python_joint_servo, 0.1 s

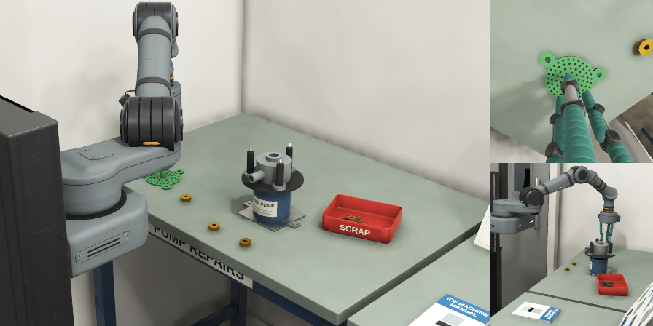R joints 3 -51 58 68 -17 64 31, 531 339 55, -1 -1 -100, 0 -100 1, 31. Torso joints 819. Base. Camera -686 -1116 912, 66 63 -42, 70 -72 2
arm.servo_j([0.052, -0.888, 1.010, 1.193, -0.302, 1.110, 0.534])
arm.gripper.move(0.031)
torso.move(0.819)
base.move(0.000, 0.000, 0.000)

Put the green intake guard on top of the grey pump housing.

arm.servo_j([0.060, -0.890, 1.009, 1.195, -0.294, 1.103, 0.527])
